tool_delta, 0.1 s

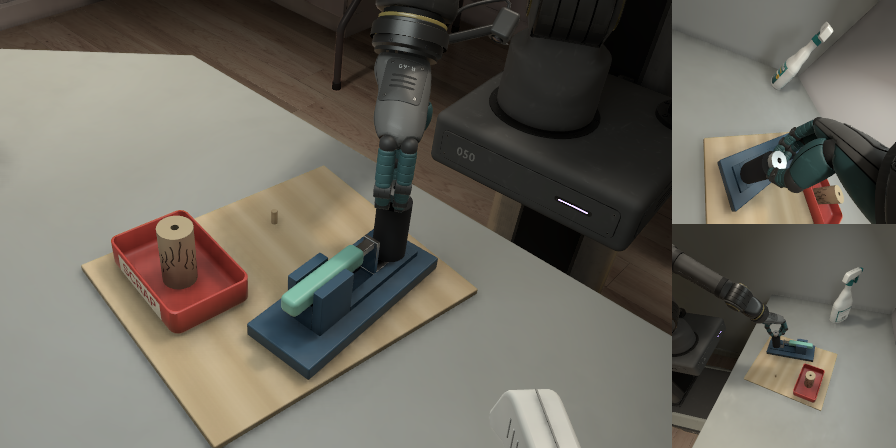R 76 392 514, -1 100 2, -25 1 -97, 16, tips 13 25 104, 20 55 105, 6 53 105. Camera 1259, 4 65 76, 100 -6 0

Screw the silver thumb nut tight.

R500502499499500543485t502514495i499491498m500493497
